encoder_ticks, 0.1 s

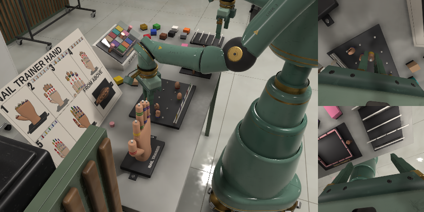R joints 6 -1 -9 100 48 -132 57, 366 -189 107, 0 0 -100, 0 -100 0, 110. L joints 23 25 -14 64 59 -98 -90, 445 377 51, 0 -1 -100, 86 -51 1, 17. Torso joints 498. Base. Camera 46 1017 693, 36 -65 -67, -87 -49 1
2117,2037,1949,3190,2597,542,2699,110,2311,2335,1889,2777,2721,928,1027,17,498,0,0,2048

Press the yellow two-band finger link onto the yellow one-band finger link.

2116,2039,1948,3188,2596,546,2698,110,2296,2344,1925,2860,2761,826,1086,0,499,0,0,2048
